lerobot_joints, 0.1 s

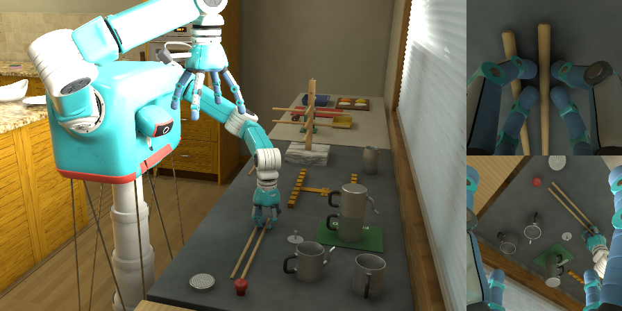R joints 109 80 -74 94 -63 111 133, 408 -348 463, 0 0 -100, 0 100 0, 126, tips 0 -73 123, 72 0 123, 0 72 123, -72 0 123. L joints 63 12 -67 67 -119 85 109, 465 20 12, 1 1 -100, 72 70 1, 22, tips 0 17 123, 18 0 123, 0 -17 123, -18 0 123. Torso joints 542. Base. Camera 701 -1178 664, -26 91 -33, 96 28 0
{"right_j1.pos": 108.9, "right_j2.pos": 80.1, "right_j3.pos": -73.6, "right_j4.pos": 94.3, "right_j5.pos": -62.6, "right_j6.pos": 110.7, "right_j7.pos": 132.9, "right_grip.pos": 100, "right_thumb_x.pos": 0.0, "right_thumb_y.pos": -72.6, "right_thumb_z.pos": 123.2, "right_index_x.pos": 72.4, "right_index_y.pos": 0.0, "right_index_z.pos": 123.3, "right_middle_x.pos": 0.0, "right_middle_y.pos": 72.4, "right_middle_z.pos": 123.3, "right_ring_x.pos": -72.4, "right_ring_y.pos": 0.0, "right_ring_z.pos": 123.3, "left_j1.pos": 62.6, "left_j2.pos": 11.8, "left_j3.pos": -67.2, "left_j4.pos": 67.5, "left_j5.pos": -118.7, "left_j6.pos": 84.9, "left_j7.pos": 108.6, "left_grip.pos": 17, "left_thumb_x.pos": 0.0, "left_thumb_y.pos": 17.5, "left_thumb_z.pos": 123.2, "left_index_x.pos": 17.9, "left_index_y.pos": 0.0, "left_index_z.pos": 123.1, "left_middle_x.pos": 0.0, "left_middle_y.pos": -17.5, "left_middle_z.pos": 122.8, "left_ring_x.pos": -17.5, "left_ring_y.pos": 0.0, "left_ring_z.pos": 122.9, "t1.pos": 542.2, "forward.pos": 0.0, "left.pos": 0.0, "turn_left.pos": 0.0}

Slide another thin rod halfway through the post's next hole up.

{"right_j1.pos": 108.9, "right_j2.pos": 80.0, "right_j3.pos": -73.7, "right_j4.pos": 94.1, "right_j5.pos": -62.7, "right_j6.pos": 110.8, "right_j7.pos": 132.8, "right_grip.pos": 100, "right_thumb_x.pos": 0.0, "right_thumb_y.pos": -72.5, "right_thumb_z.pos": 123.2, "right_index_x.pos": 72.3, "right_index_y.pos": 0.0, "right_index_z.pos": 123.3, "right_middle_x.pos": 0.0, "right_middle_y.pos": 72.3, "right_middle_z.pos": 123.3, "right_ring_x.pos": -72.3, "right_ring_y.pos": 0.0, "right_ring_z.pos": 123.3, "left_j1.pos": 62.4, "left_j2.pos": 11.7, "left_j3.pos": -67.3, "left_j4.pos": 67.1, "left_j5.pos": -118.8, "left_j6.pos": 84.5, "left_j7.pos": 108.4, "left_grip.pos": 10, "left_thumb_x.pos": 0.0, "left_thumb_y.pos": 12.5, "left_thumb_z.pos": 123.2, "left_index_x.pos": 12.9, "left_index_y.pos": 0.0, "left_index_z.pos": 123.1, "left_middle_x.pos": 0.0, "left_middle_y.pos": -13.5, "left_middle_z.pos": 122.8, "left_ring_x.pos": -12.6, "left_ring_y.pos": 0.0, "left_ring_z.pos": 123.0, "t1.pos": 542.1, "forward.pos": 0.1, "left.pos": 0.0, "turn_left.pos": 0.0}
